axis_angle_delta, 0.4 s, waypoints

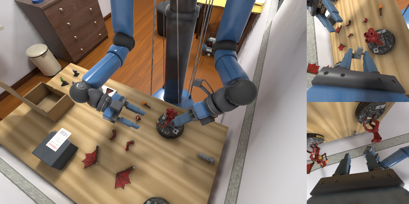R 511 -69 186, 6 90 -43, -99 12 12, 47. L 481 85 181, 17 -65 -74, -60 53 -60, 35. Base. Camera 750 66 687, -54 -17 -83, -23 97 -4

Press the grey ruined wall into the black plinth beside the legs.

right position: 0.0 1.4 -0.2; rotation: 0.21 -0.35 0.91 4.4
left position: 2.2 -5.8 -0.8; rotation: -0.29 -0.38 -0.88 25.3; gripper: 2.5
